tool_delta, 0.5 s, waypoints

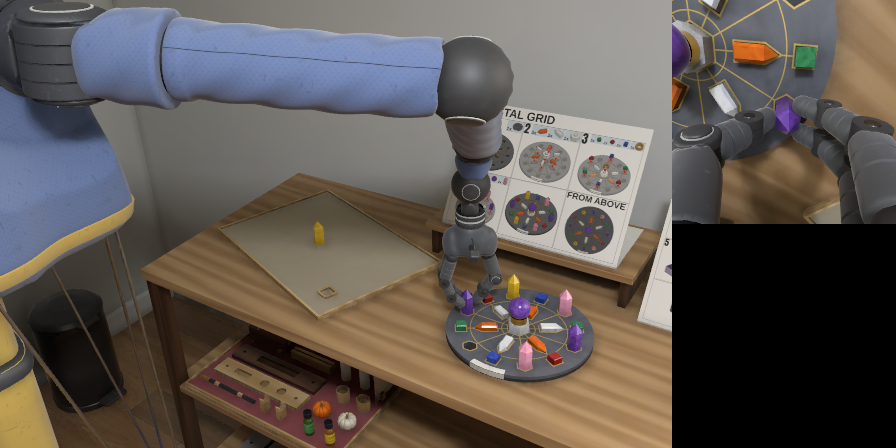R 220 921 1312, 0 100 -1, -100 0 10, 14, tips 0 -18 177, 15 18 178, -15 19 178. Base. Camera 981, -3 48 87, 100 7 0

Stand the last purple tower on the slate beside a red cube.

R500500501500500500519t500489500i500509500m500509500
